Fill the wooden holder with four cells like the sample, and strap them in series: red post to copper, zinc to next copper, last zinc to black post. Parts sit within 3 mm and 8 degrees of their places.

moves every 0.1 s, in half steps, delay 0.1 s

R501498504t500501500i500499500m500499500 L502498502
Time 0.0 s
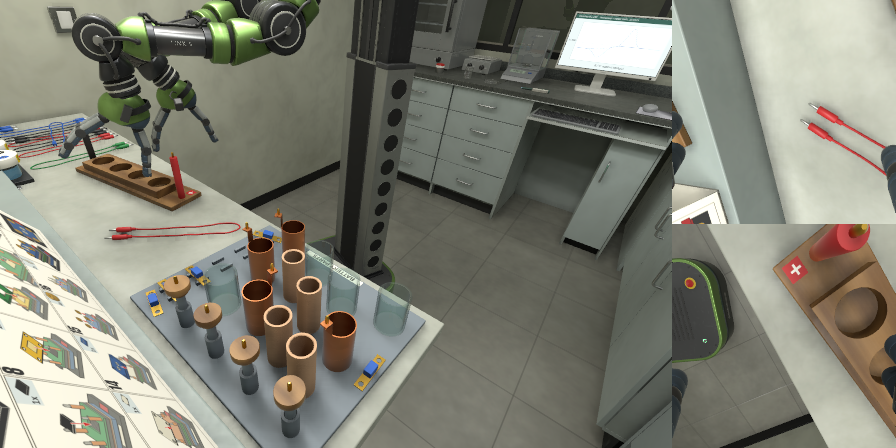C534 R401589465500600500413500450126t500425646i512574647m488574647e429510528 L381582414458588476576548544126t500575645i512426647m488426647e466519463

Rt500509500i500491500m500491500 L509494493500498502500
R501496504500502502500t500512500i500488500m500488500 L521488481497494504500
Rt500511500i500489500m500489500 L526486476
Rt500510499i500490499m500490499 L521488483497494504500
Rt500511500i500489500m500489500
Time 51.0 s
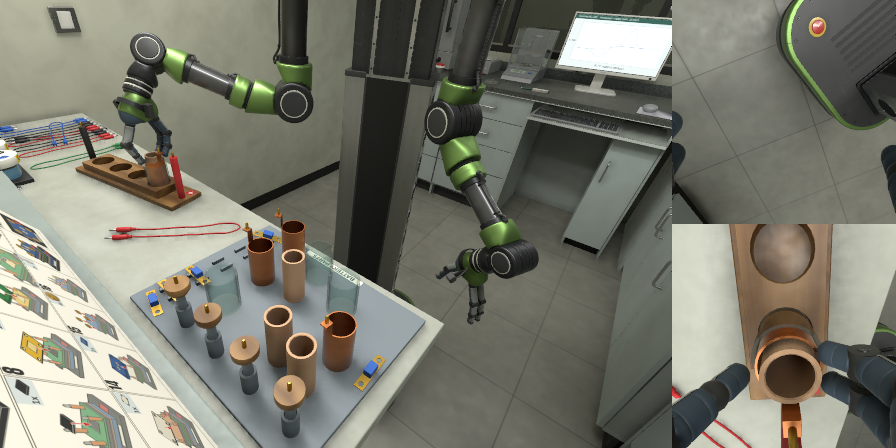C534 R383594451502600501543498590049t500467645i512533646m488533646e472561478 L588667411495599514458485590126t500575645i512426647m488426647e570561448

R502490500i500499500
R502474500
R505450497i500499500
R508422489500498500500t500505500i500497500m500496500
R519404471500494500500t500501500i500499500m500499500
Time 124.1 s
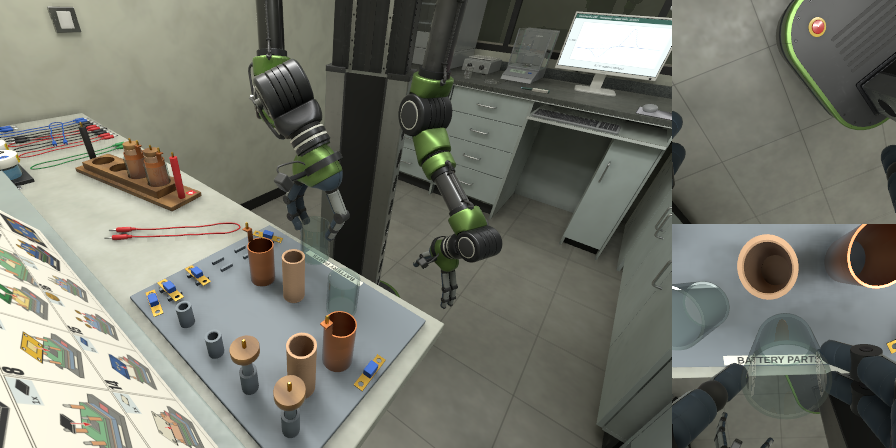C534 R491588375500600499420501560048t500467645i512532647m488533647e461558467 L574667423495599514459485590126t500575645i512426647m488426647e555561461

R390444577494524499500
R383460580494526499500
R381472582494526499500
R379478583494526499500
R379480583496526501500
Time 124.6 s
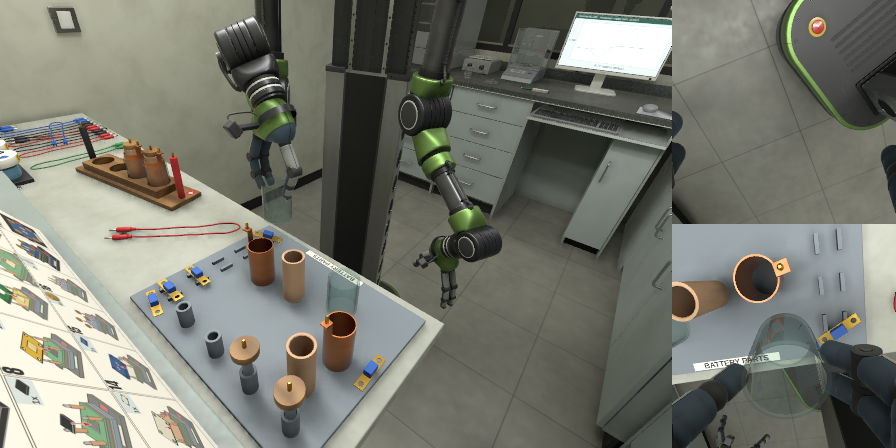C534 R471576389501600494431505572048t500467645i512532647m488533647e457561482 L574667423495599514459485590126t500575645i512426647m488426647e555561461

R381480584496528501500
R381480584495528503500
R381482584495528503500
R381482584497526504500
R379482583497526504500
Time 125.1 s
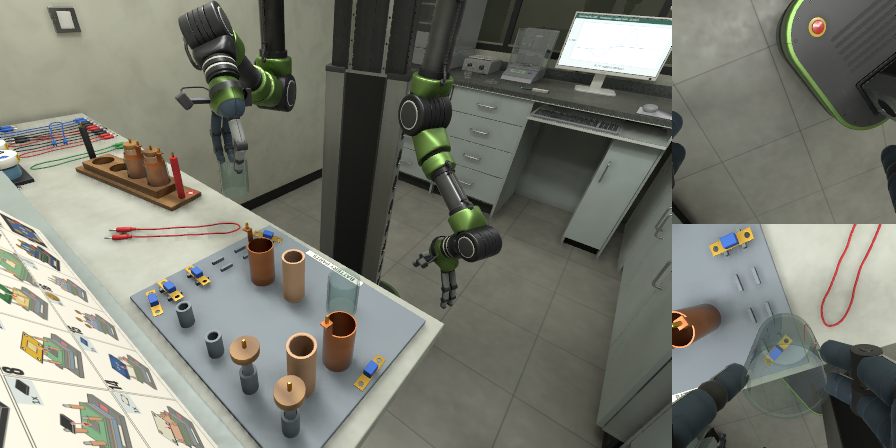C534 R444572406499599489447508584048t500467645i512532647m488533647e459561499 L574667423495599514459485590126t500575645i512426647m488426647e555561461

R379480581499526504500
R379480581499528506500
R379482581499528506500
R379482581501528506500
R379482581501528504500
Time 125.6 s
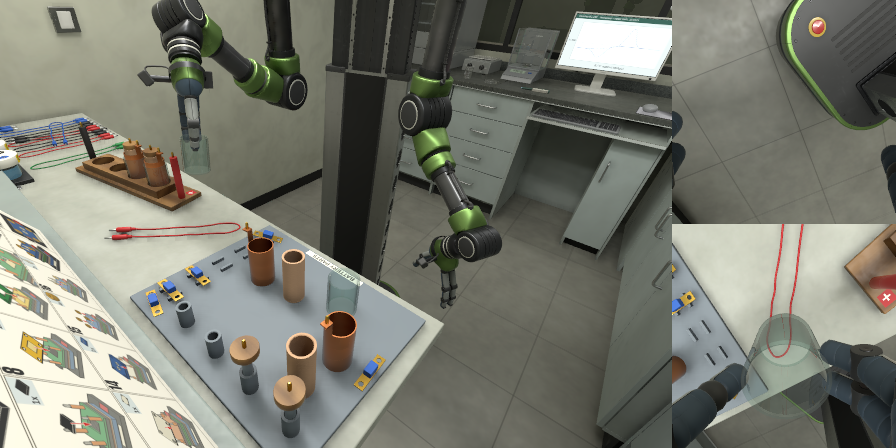C534 R421568422495599489463509592048t500467645i512532647m488533647e465560500 L574667423495599514459485590126t500575645i512426647m488426647e555561461

R379480581503528505500
R379480583503528505500
R379480583503526505500
R377482583504526503500
R377482581504526503500
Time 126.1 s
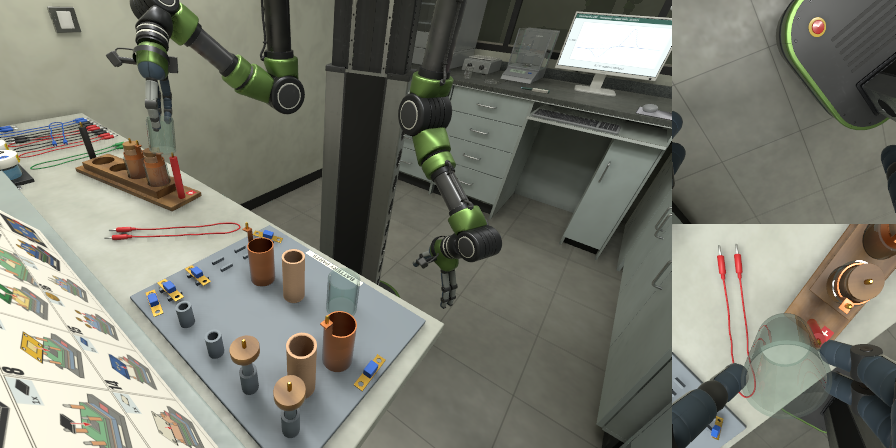C534 R397565438491599491480507598048t500467645i512532647m488533647e459561493 L574667423495599514459485590126t500575645i512426647m488426647e555561461

R377480581504528501500
R377480581504528499500
R377480583504528499500
R377482583505528497500
R379490581505526495500
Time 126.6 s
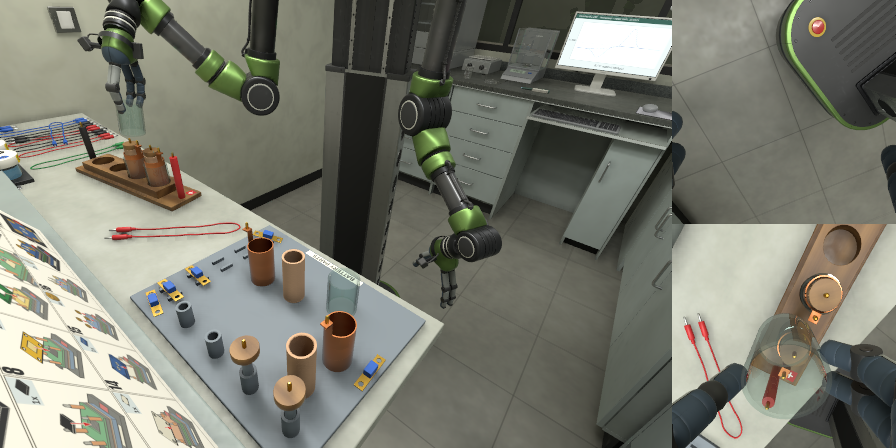C534 R375562453490599494497505600048t500467645i512532647m488533647e446561489 L574667423495599514459485590126t500575645i512426647m488426647e555561461

R379502581505526493500
R391524573506524491500
R408548564506520487500
R436578546504516488500
R463606526504510490500
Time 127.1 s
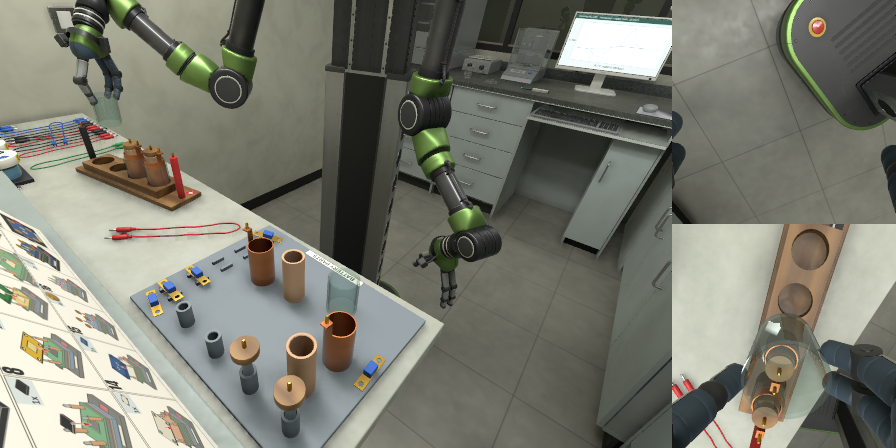C534 R351565469497600499515501599048t500467645i512532647m488533647e427557490 L574667423495599514459485590126t500575645i512426647m488426647e555561461

R486620512
R499620504
R504602501
R504580501
R502552500
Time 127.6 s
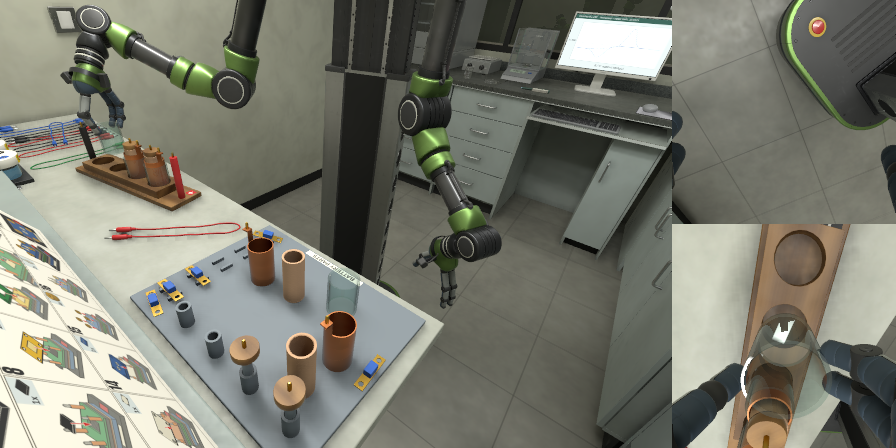C534 R348586471501600500519499598048t500467645i512532647m488533647e432558491 L574667423495599514459485590126t500575645i512426647m488426647e555561461

hold
hold
hold
hold
hold
hold
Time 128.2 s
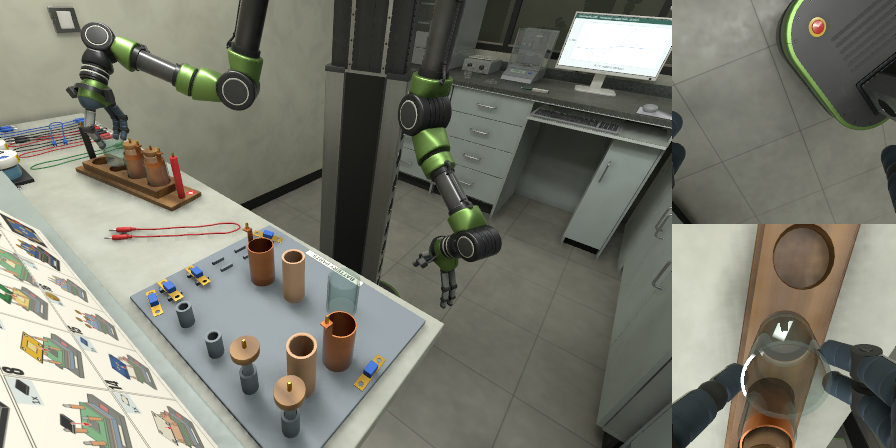C534 R348592471500600501519499598048t500467645i512532647m488533647e434559491 L574667423495599514459485590126t500575645i512426647m488426647e555561461

R504498501
R506498501
hold
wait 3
R502506500
R502516500
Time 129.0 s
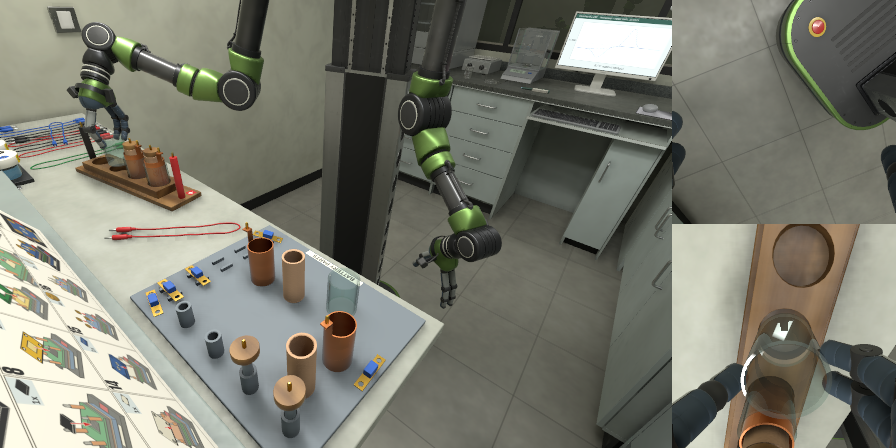C534 R348592471500600501519499598048t500467645i512532647m488533647e435559491 L574667423495599514459485590126t500575645i512426647m488426647e555561461

R502528500502500500500
R502534500
R502536500
R502534500
R502524500
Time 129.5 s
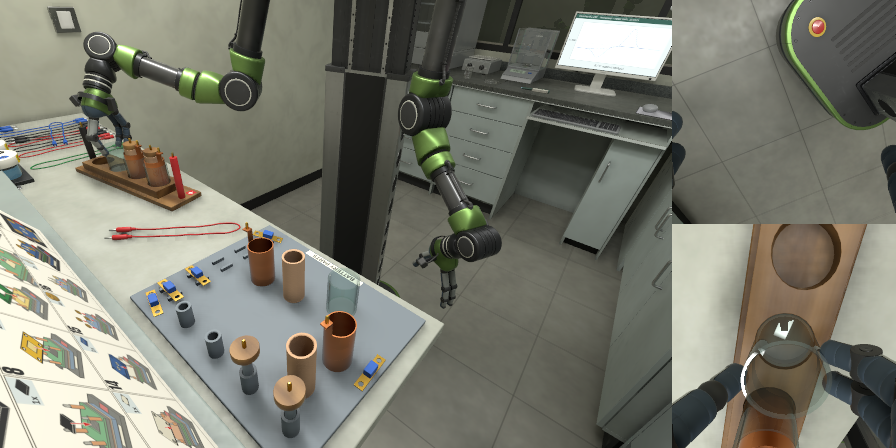C534 R348598471500600501519499598048t500467645i512532647m488533647e436559491 L574667423495599514459485590126t500575645i512426647m488426647e555561461

hold
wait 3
R502500502t500507499i500494499m500494499
Rt500499500i500499500m500499500
Rt500498500i500502500m500502500
Rt500498500i500503500m500503500
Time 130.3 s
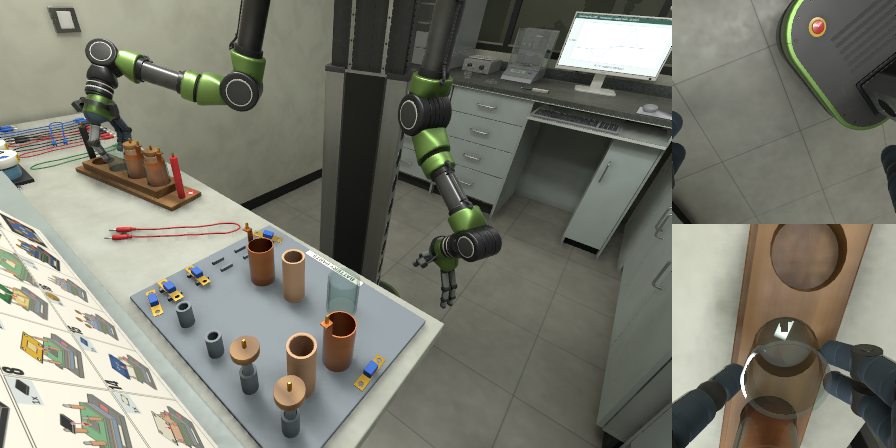C534 R348601471500600501519499598052t500465646i512533647m488534647e436559491 L574667423495599514459485590126t500575645i512426647m488426647e555561461

Rt500497500i500504500m500504500
Rt500493500i500507500m500507500
Rt500494500m500505500
hold
hold
R502482500
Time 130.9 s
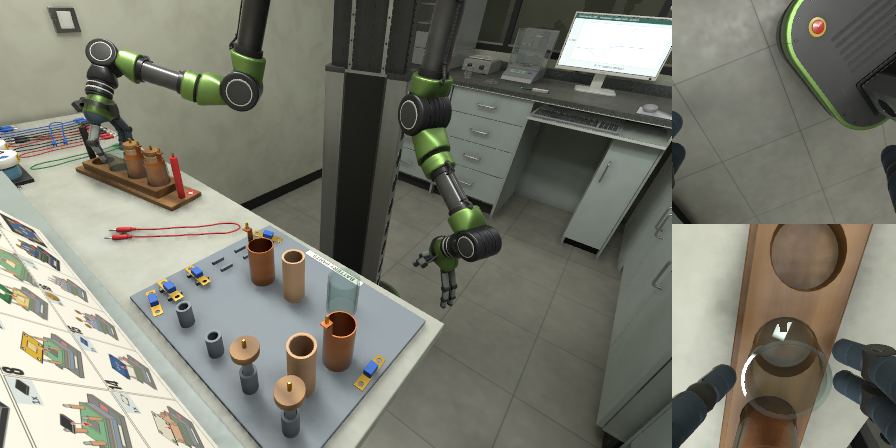C534 R348601471500600501519499598064t500459646i512540647m488540647e437559491 L574667423495599514459485590126t500575645i512426647m488426647e555561461

R502460500t500504500i500496500m500496500
R509428493500498500500i500497500m500497500
R521406485t500503500m500497500
R544400467t500504499i500497499m500497499
R567408448498496498500t500501500i500499500m500499500
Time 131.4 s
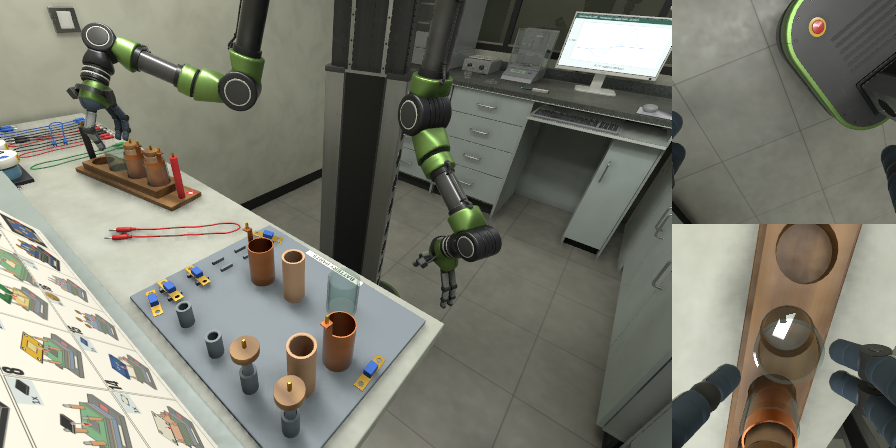C534 R349590470500600501518499598059t500462646i512538647m488538647e436559490 L574667423495599514459485590126t500575645i512426647m488426647e555561461

R590430432498494498500i500499500
R604450420498492500500t500499500
R612472413500494500500t500499500
R614484409500494500500
R616492410498494500500
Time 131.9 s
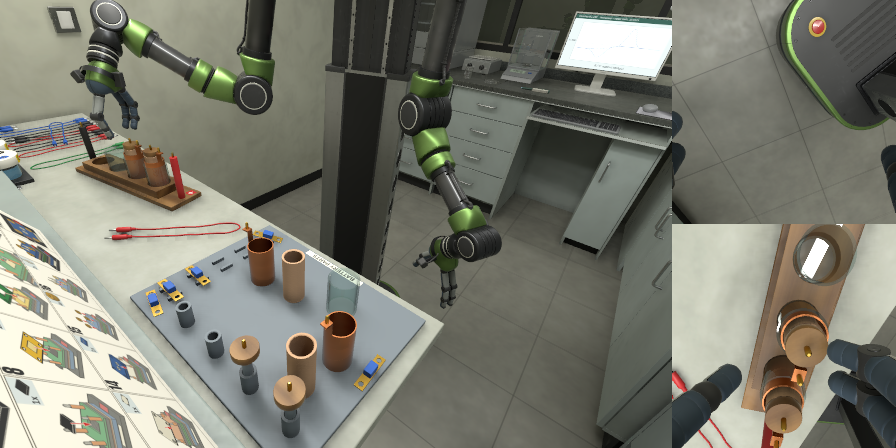C534 R367579455500600501514499599057t500463645i512537647m488537647e444560489 L574667423495599514459485590126t500575645i512426647m488426647e555561461

R616494410498492500500
R616496410498492500500
R614496409498492498500
R615496407498492498500
R615496407
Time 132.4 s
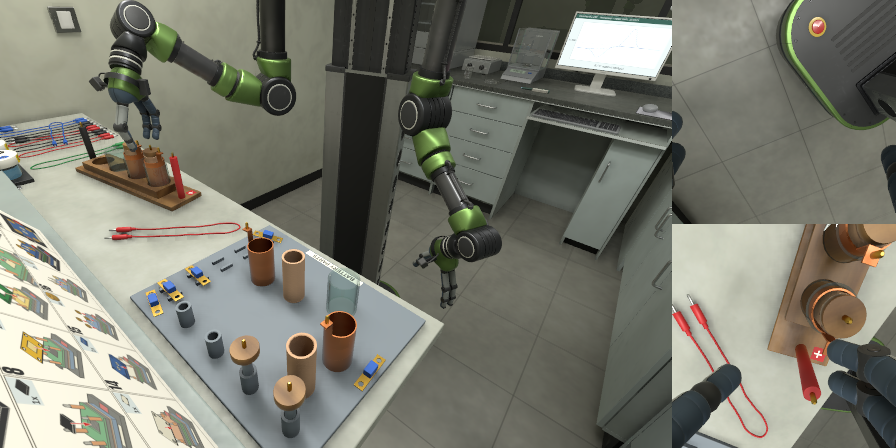C534 R390578436500600501509499600057t500463645i512537647m488537647e457561492 L574667423495599514459485590126t500575645i512426647m488426647e555561461

R617496408498494500500
R616496410498492500500
R616496410498492500500
R614498411498492500500
R603504418496494499500
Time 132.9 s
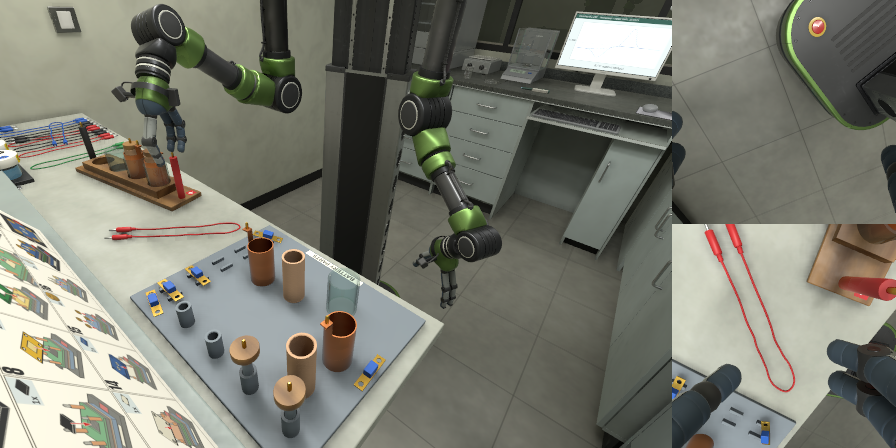C534 R413577418500600501504499600057t500463645i512537647m488537647e460561496 L574667423495599514459485590126t500575645i512426647m488426647e555561461

R591512428496494499500
R565524450
R539530470
R518524489
R507514497
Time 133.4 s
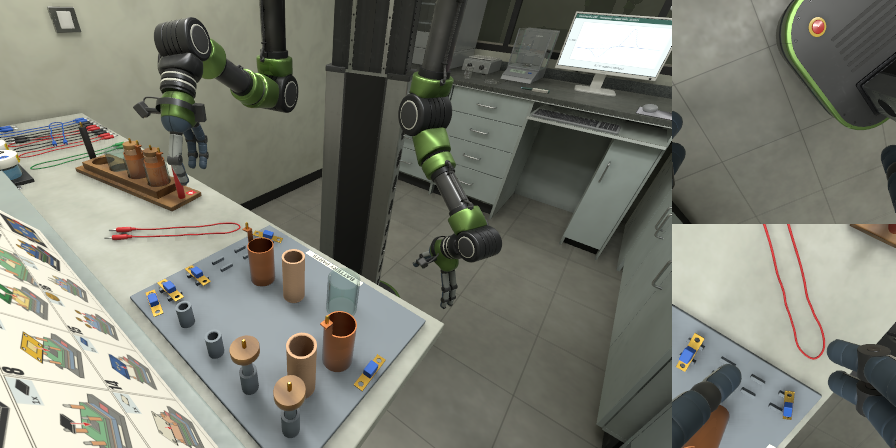C534 R427582405499600500501500600057t500463645i512537647m488537647e458561496 L574667423495599514459485590126t500575645i512426647m488426647e555561461

hold
hold
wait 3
R499500504
hold
hold
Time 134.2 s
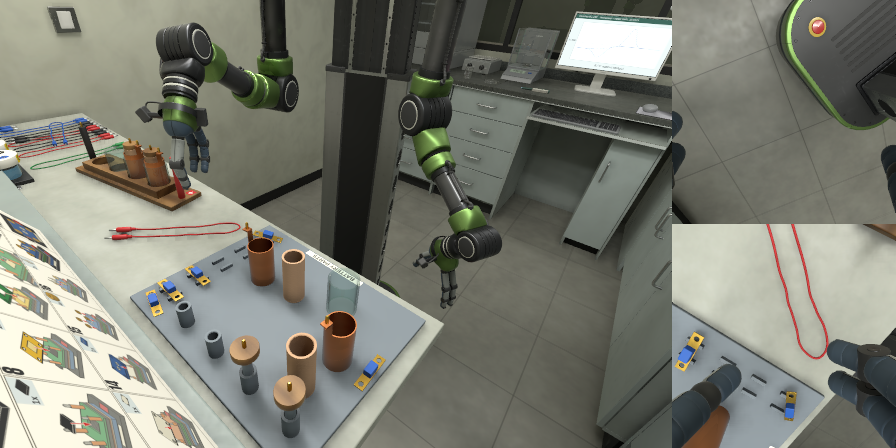C534 R427582405500600500501500600057t500463645i512537647m488537647e458561496 L574667423495599514459485590126t500575645i512426647m488426647e555561461

hold
B500501500
B503507500
B507519500
B512533500
R507498493502500500500 B516546500
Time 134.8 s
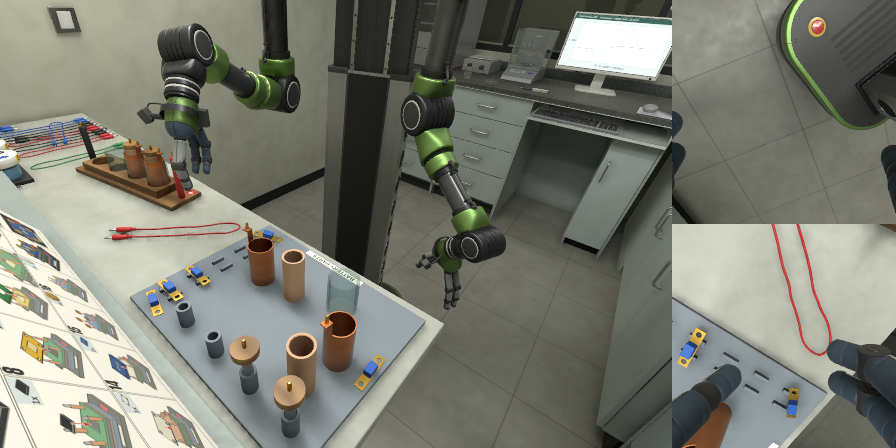C534 R431582402500600499501501600057t500463645i512537647m488537647e464561492 L578667419495599513459486590126t500575645i512426647m488426647e561561456

R511498492 B520554501
B522560501
B522560501
B520557500
B518550500
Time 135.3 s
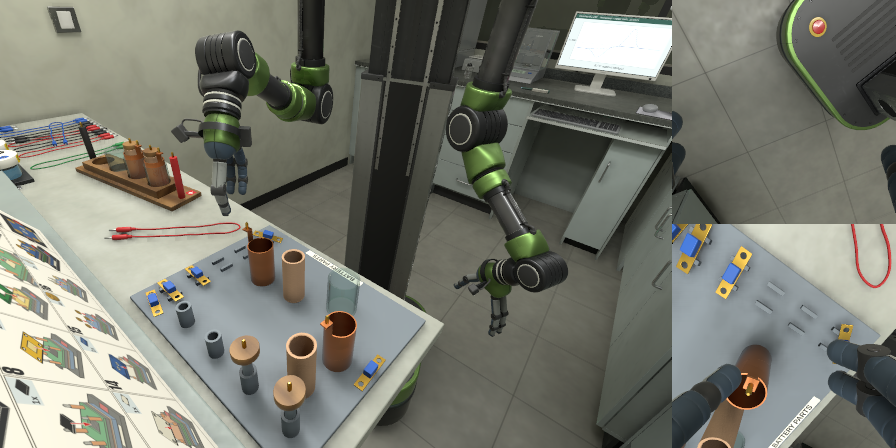C534 R457582379500600500501500600057t500463645i512537647m488537647e487561470 L604668398495599514459485590126t500575645i512426647m488426647e585561436

B514541500
B510528501
B505514500
hold
hold
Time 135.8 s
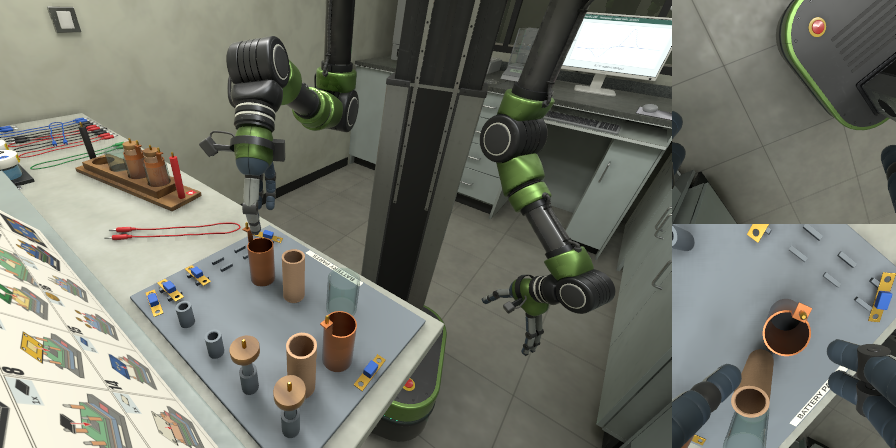C534 R468582371500600500501500600057t500463645i512537647m488537647e498561462 L614668389494599514459485590126t500575645i512426647m488426647e595561427

R495500505
hold
hold
hold
hold
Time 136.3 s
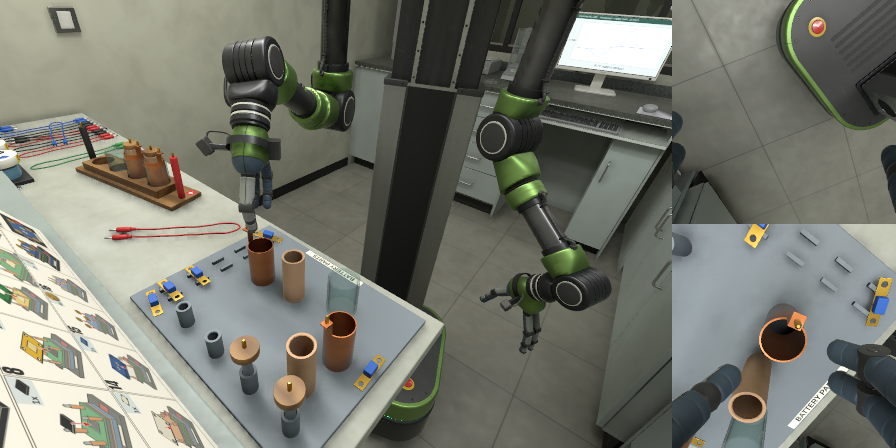C534 R467582371500600500501500600057t500463645i512537647m488537647e498561462 L613667390495599514459485590126t500575645i512426647m488426647e595561427

hold
hold
R497512504
R498526502
R500550502
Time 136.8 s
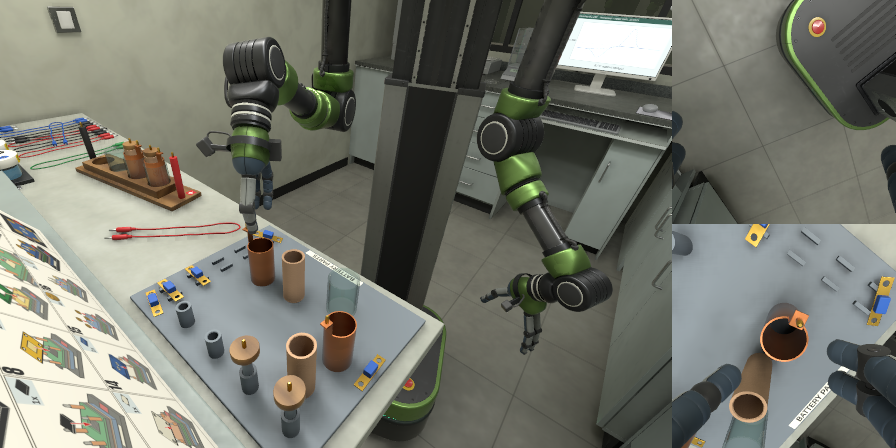C534 R467583371500600500501500600057t500463645i512537647m488537647e498561462 L613667390495599514459485590126t500575645i512426647m488426647e595561427

R500566502
R500572502
R500568502t500504500i500496500m500496500
R500554502t500505500i500495500m500495500
R501540504i500495500m500495500
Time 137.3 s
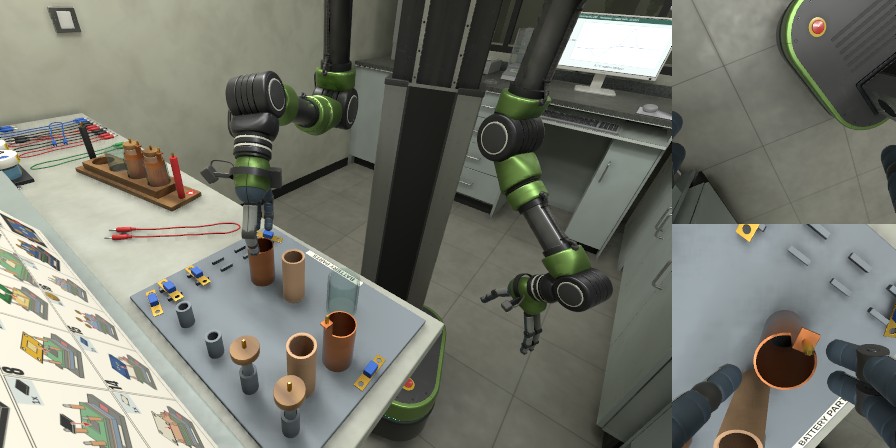C534 R467596371500600500501500600054t500464645i512535647m488536647e499561465 L614667390495599514459485590126t500575645i512426647m488426647e595561427

R502524502t500505500i500495500m500495500
Rt500505500i500495500m500495500
Rt500505500i500495500m500495500
R500500502t500499500i500494500m500495500
Rt500501500i500499500m500499500
Rt500506499i500496499m500496499
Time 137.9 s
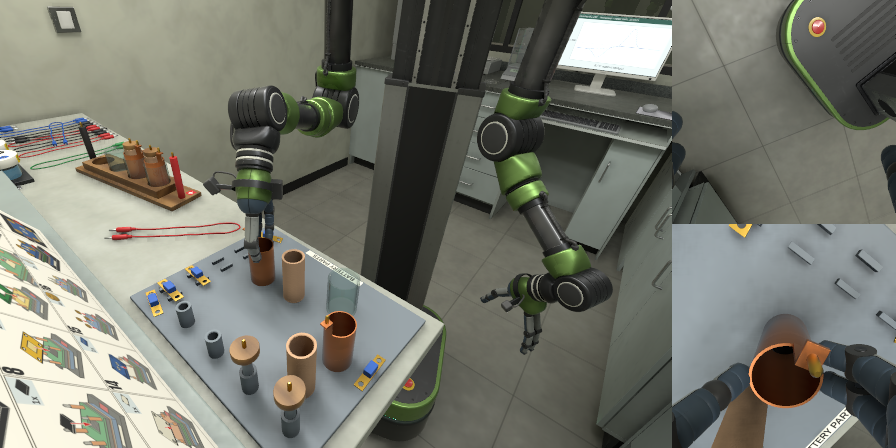C534 R467600371500600500501500600043t500469646i512528647m488529647e500561467 L614667390495599514459485590126t500575645i512426647m488426647e595561427

R500490502t500512497i500494498m500493498
R500472502t500515496i500491497m500490497
R490450511498492502500i500490497
R474430524493480503500i500489497m500489497
R447428548487460508500
R424440571479440517500
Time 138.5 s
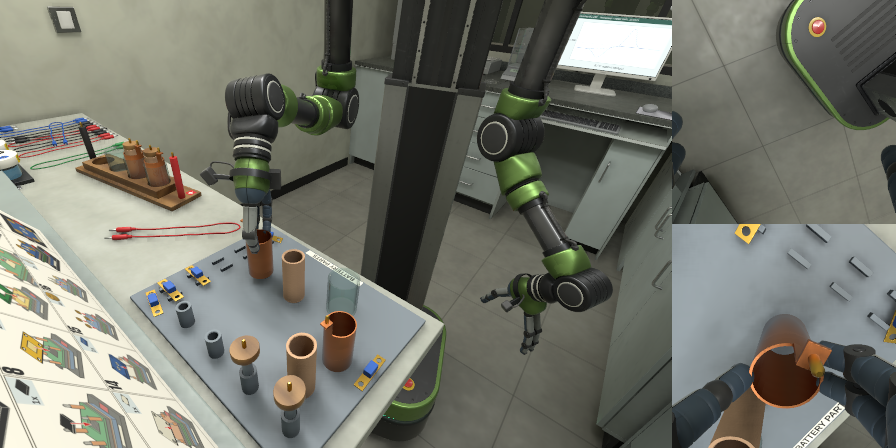C534 R464592373499600498495502600040t500471645i512527646m488529646e501561467 L613667389495599514459485590126t500575645i512426647m488426647e595561427

R404456590475424528500
R395468598473418540500
R392472600475416551500
R393474598482416562500
R393476598492420572500
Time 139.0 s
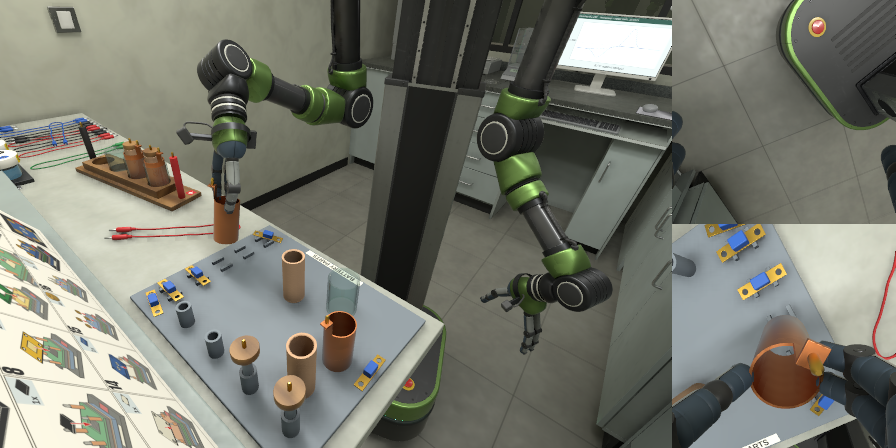C534 R445584390483596478446510584040t500471645i512527646m488529646e510560467 L613667390495599514459485590126t500575645i512426647m488426647e595561427

R393478598503424580500
R393480598514428585500
R393480596528434588500
R393480596540440588500
R393480596552446588500
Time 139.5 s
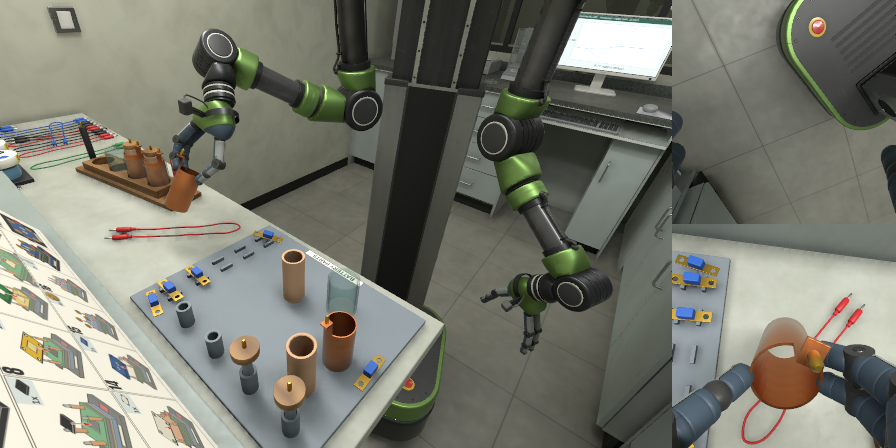C534 R425581407452581465418473551040t500471645i512527646m488529646e514559464 L613667390495599514459485590126t500575645i512426647m488426647e595561427

R393478596563452583500
R391478596574456577500
R389476595582460566500
R387476595590462555500
R387476595594464542500
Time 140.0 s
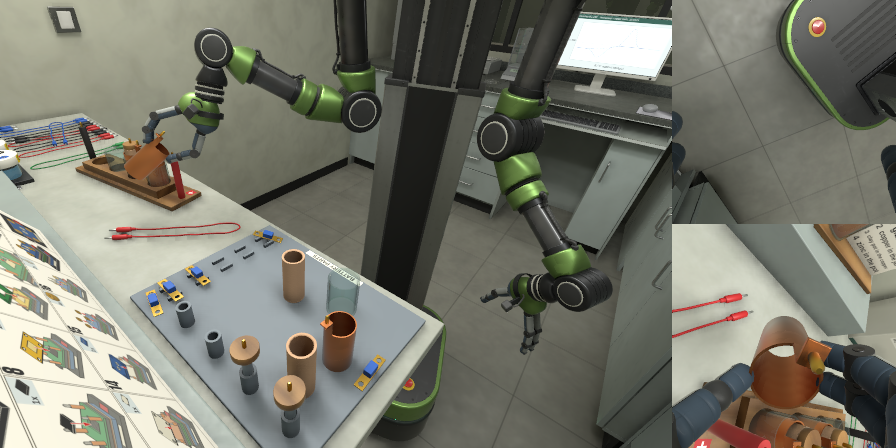C534 R403576426425559472438422501040t500471645i512527646m488529646e512560461 L614667390495599514459485590126t500575645i512426647m488426647e595561427

R385474595599464528500
R383472596599462512500
R381470596600458494500
R383468594595454475500
R383468592588450458500
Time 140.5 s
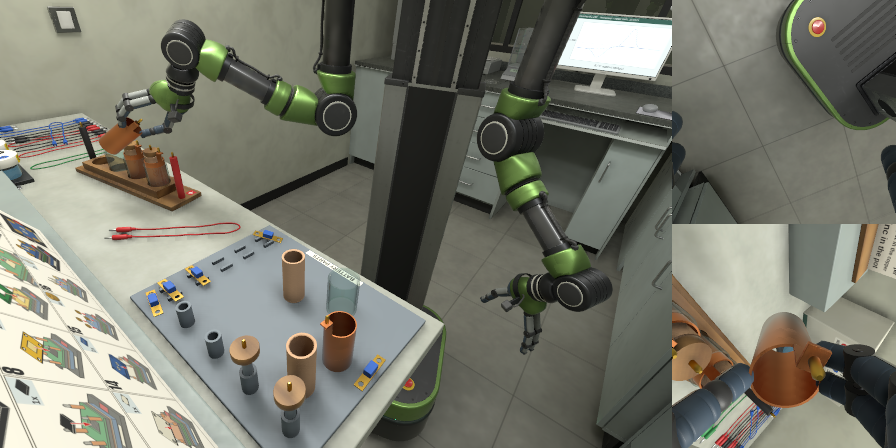C534 R378572447421561489461438432040t500471645i512527646m488529646e490561456 L613667390495599514459485590126t500575645i512426647m488426647e595561427

R386468589576448444500
R391466585562444429500
R398470578548442421500
R407480574535442412500
R425500563520448414500
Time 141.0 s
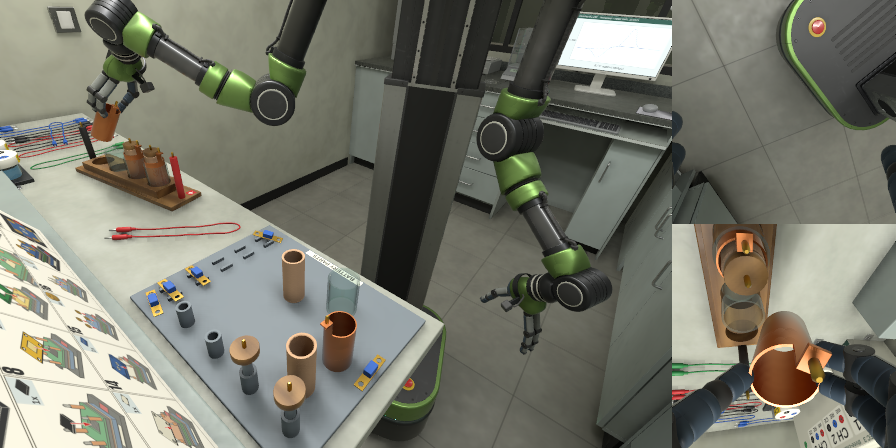C534 R357568464457590499480489403040t500471645i512527646m488529646e451550454 L613667390495599514459485590126t500575645i512426647m488426647e595561427

R443526549510458427500
R464544533503472446500
R483550517501484468500
R497538508
R502522502
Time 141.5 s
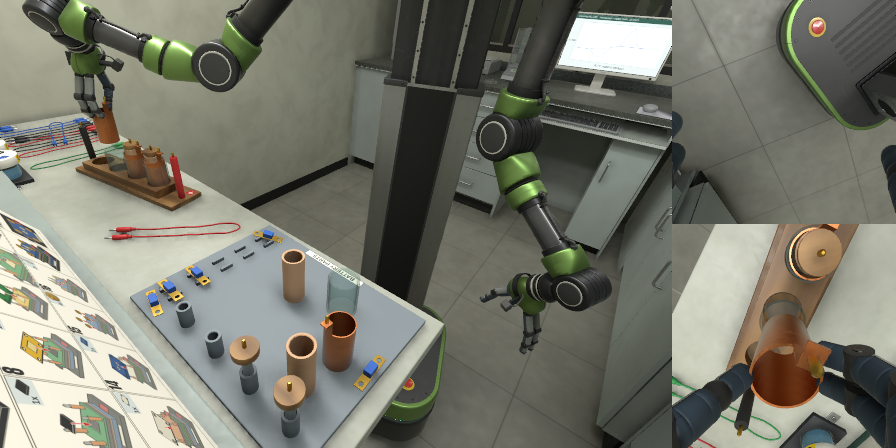C534 R348574472498600499501499400040t500471645i512527646m488529646e434538456 L613667390495599514459485590126t500575645i512426647m488426647e595561427

hold
hold
hold
hold
R504496501498500500500
hold
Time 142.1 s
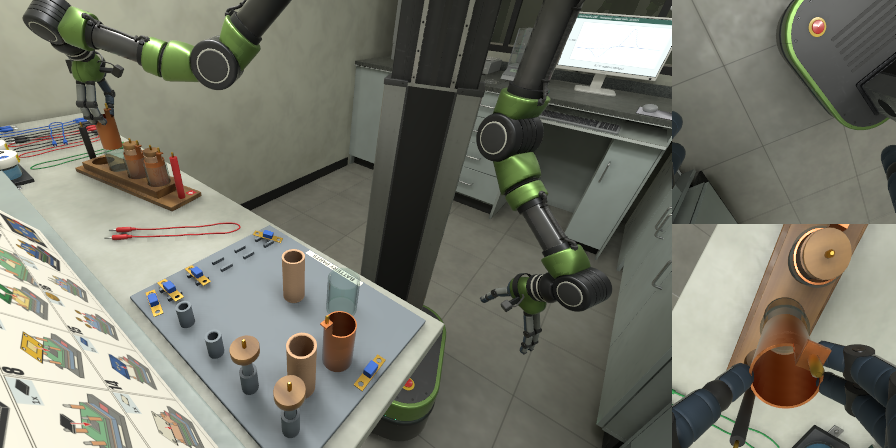C534 R348577472500600500502500400040t500471645i512527646m488529646e433538456 L613667390495599514459485590126t500575645i512426647m488426647e595561427

R504496503
R506498503
R508504503
R506510503
R506518503
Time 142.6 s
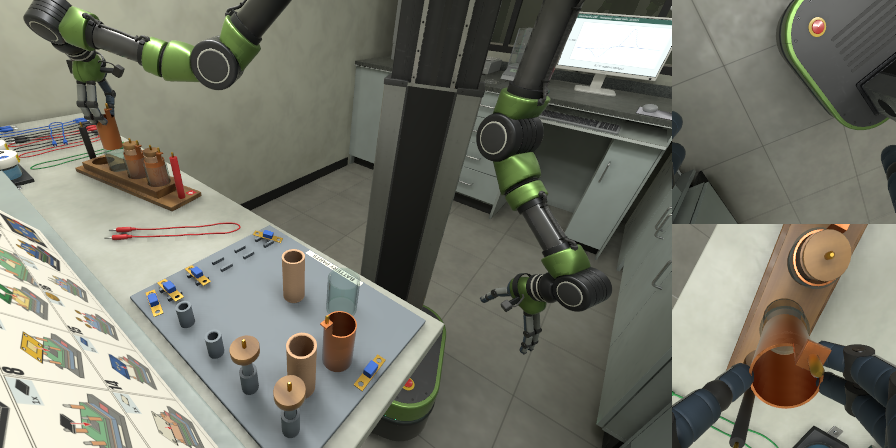C534 R349577472500600499502499400040t500471645i512527646m488529646e434538456 L613667390495599514459485590126t500575645i512426647m488426647e595561427

R504526501
R504540501
R502554500
R502564500
R502568500
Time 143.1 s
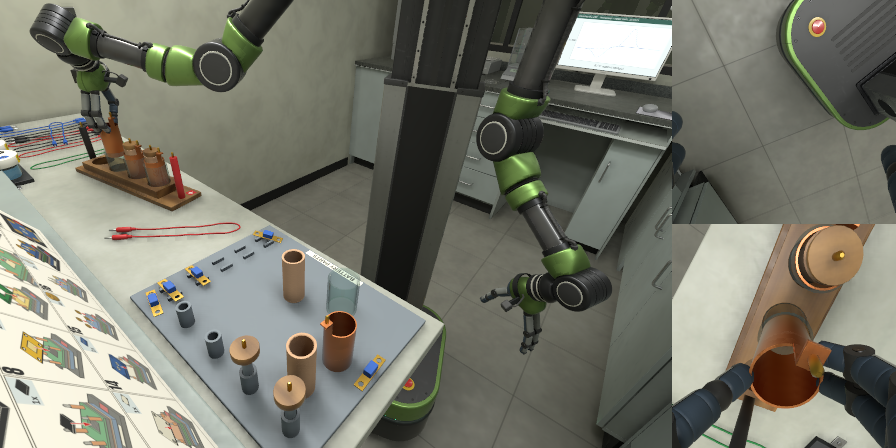C534 R349585472500600499502499400040t500471645i512527646m488529646e435539456 L613667390495599514459485590126t500575645i512426647m488426647e595561427

R504562501
R504550503
R504534503
hold
hold
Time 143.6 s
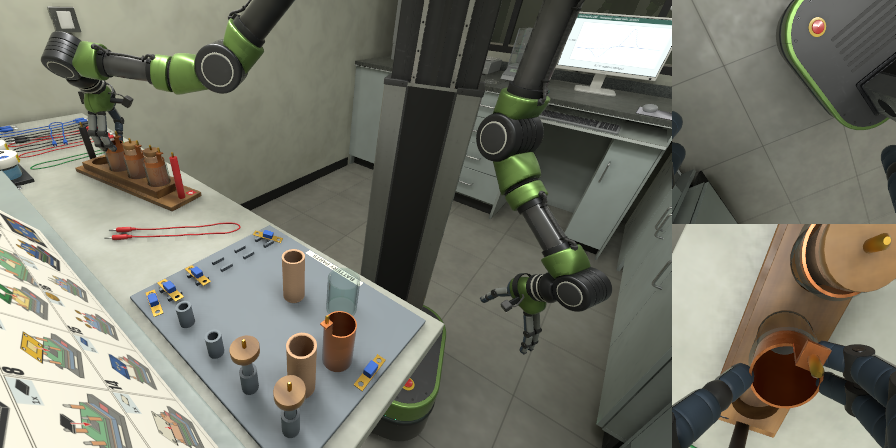C534 R349596472500600499502499400040t500471645i512527646m488529646e435539456 L613667390495599514459485590126t500575645i512426647m488426647e595561427

hold
R502500500
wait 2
R502502500t500510498i500493499m500492499
Rt500503500i500498500m500497500
Rt500499500i500501500m500501500
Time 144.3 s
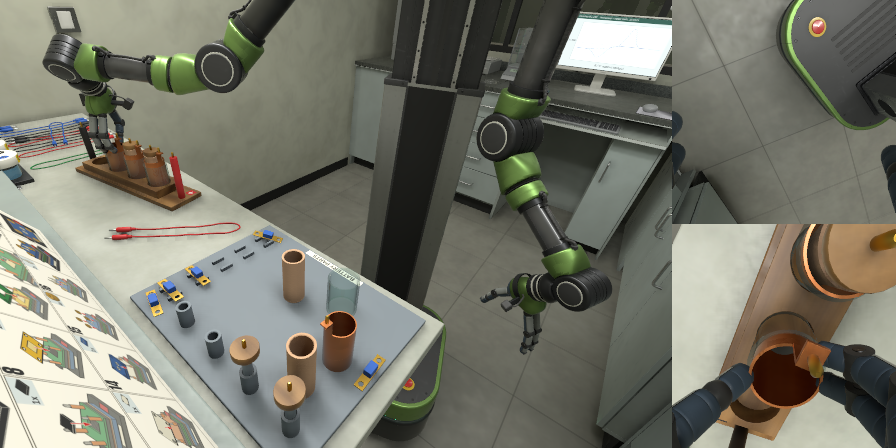C534 R349597472500600499502499400040t500471645i512527646m488529646e435539456 L613667390495599514459485590126t500575645i512426647m488426647e595561427

Rt500498500i500502500m500502500
Rt500497499i500504500m500504500
Rt500496500i500505501m500505500
Rt500494500i500510501m500506500
hold
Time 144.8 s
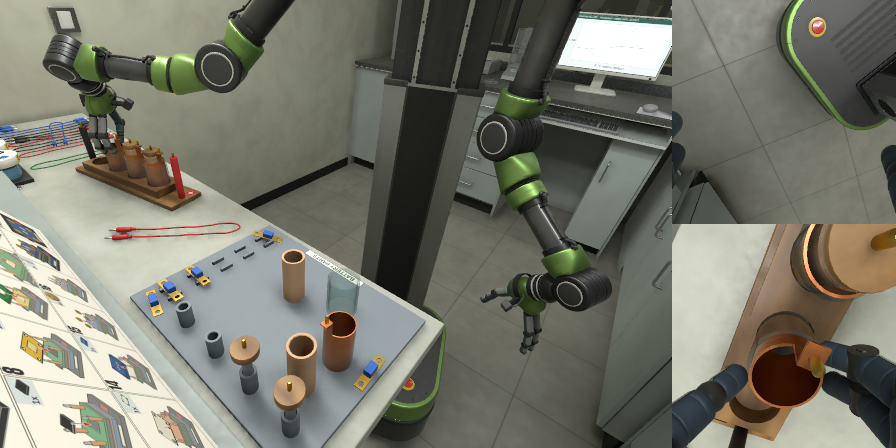C534 R349597472500600499502499400051t500465645i512532647m488534646e435539456 L613667390495599514459485590126t500575645i512426647m488426647e595561427

Ri500505500
Ri500501500
R506496499
hold
hold
R504496501
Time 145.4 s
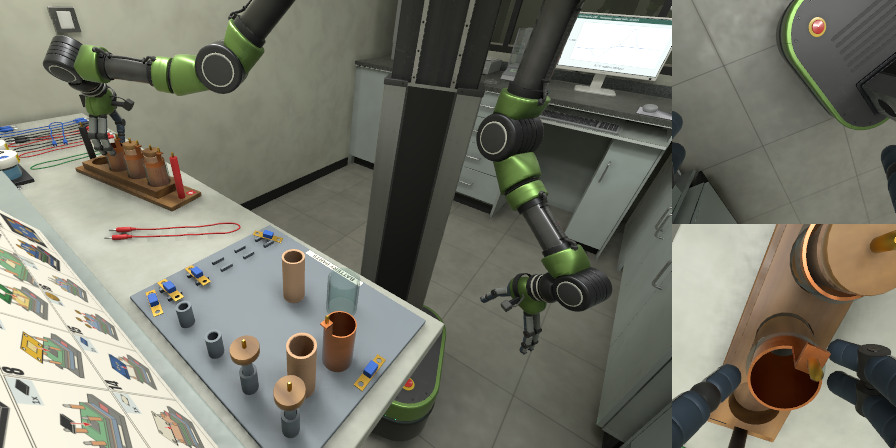C534 R349597472500600499502499400057t500462645i512537647m488536646e436540456 L613667390495599514459485590126t500575645i512426647m488426647e595561427

hold
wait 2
R502480502
R504460501500500502500t500504500i500496500m500496500
R507430497501502506500t500503500i500497500m500497500
R516412488500504514500i500497500
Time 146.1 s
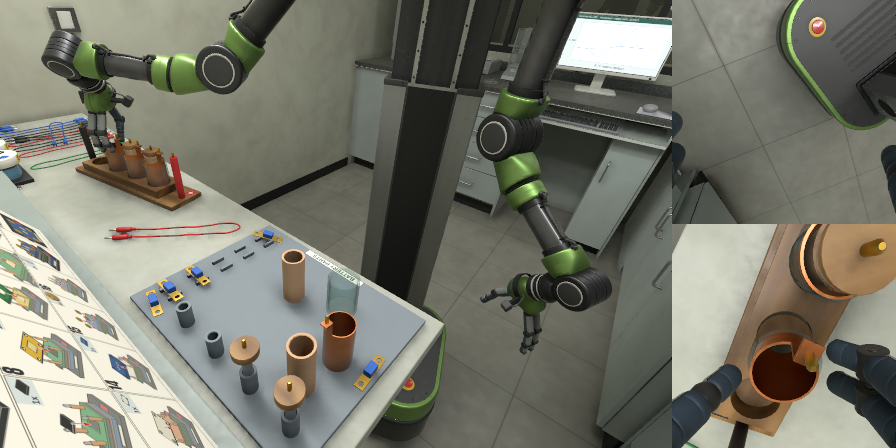C534 R349592472499600499502499400053t500465645i512535647m488534646e436540456 L613667390495599514459485590126t500575645i512426647m488426647e595561427

R531410473499512528500t500504500i500497500m500497500
R550420456499520540500t500509499i500493499m500493499
R567444438496528550500t500503500i500497500m500498500
R579464424491532555500t500498500i500501500m500501500
R589484415483536556500
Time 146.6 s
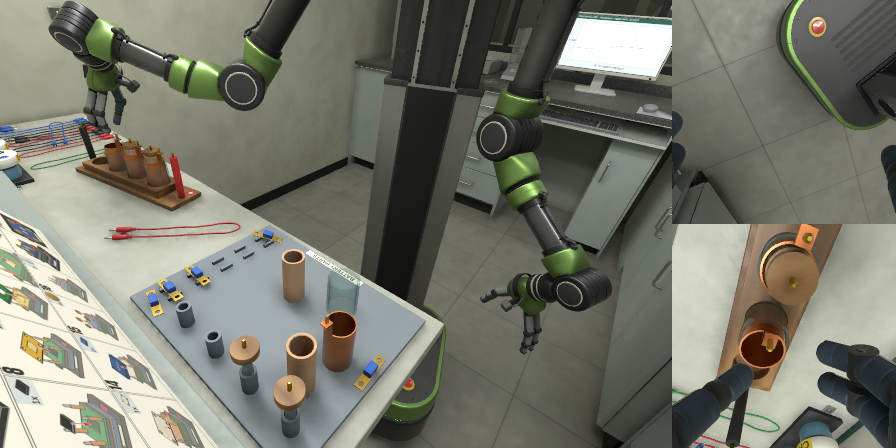C534 R357578462473596500489497401044t500470645i512530647m488530646e452550453 L613667390495599514459485590126t500575645i512426647m488426647e595561427

R596496408475536553500
R599502403466536549500i500501500
R604504400458536544500
R604504400451534537500
R604504398448532530500
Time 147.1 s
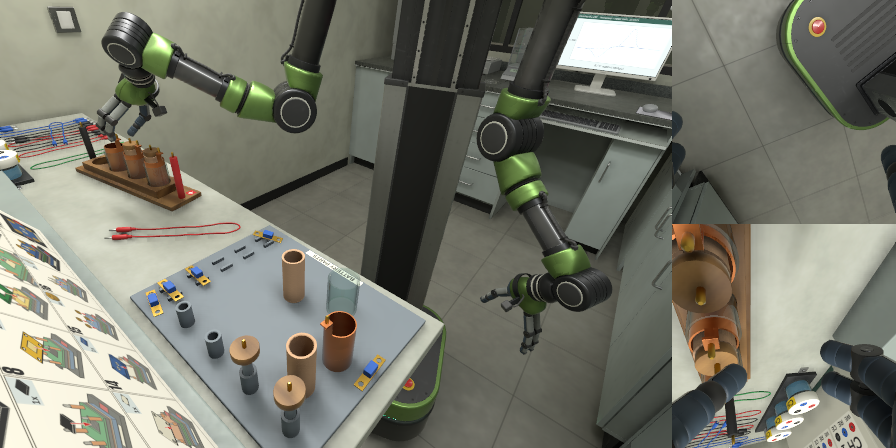C534 R374578445444582493472472408049t500466645i512532647m488532646e475559452 L613667390495599514459485590126t500575645i512426647m488426647e595561427

R604506398444530521500
R602506397439528514500
R602506397437524504500
R600506397436522498500
R600504397435518487500
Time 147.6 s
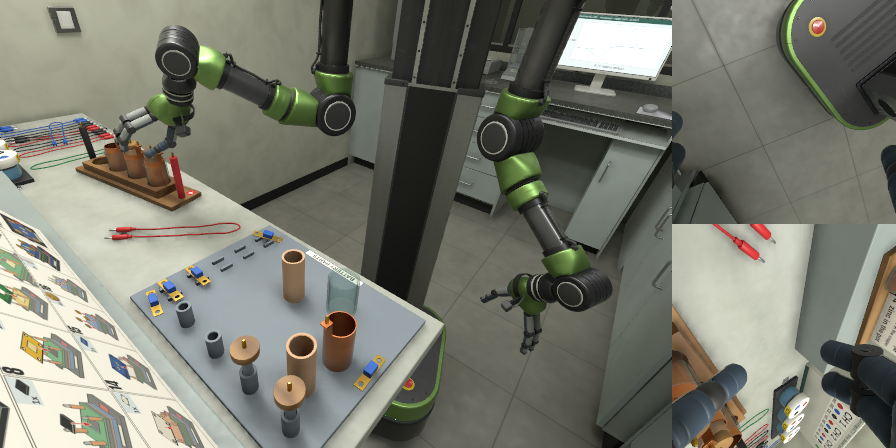C534 R393579424431568476461437433049t500466645i512532647m488532646e497561458 L613667390495599514459485590126t500575645i512426647m488426647e595561427

R598504395436518479500
R598504395438516472500
R598504395441516464500
R596504394444516456500
R596504394449516451500
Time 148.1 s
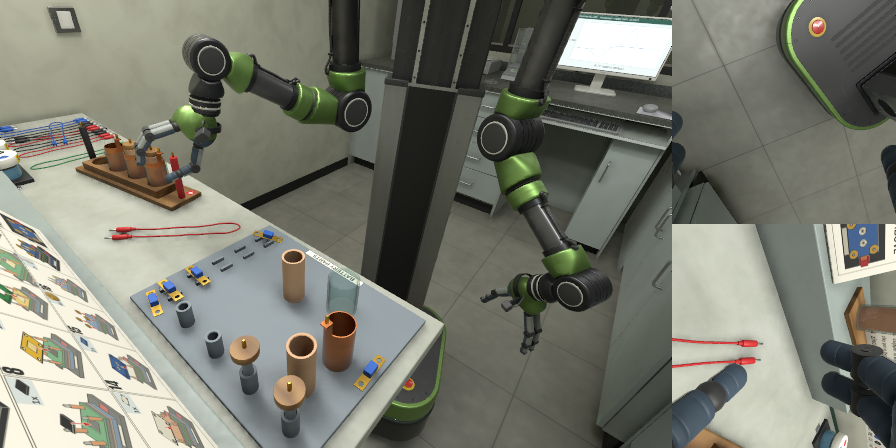C534 R415579400437564456441424473049t500466645i512532647m488532646e507560464 L613667390495599514459485590126t500575645i512426647m488426647e595561427

R597504392456516446500
R597504392463516443500
R595502392470518438500
R595502392476522437500
R595502390482524436500
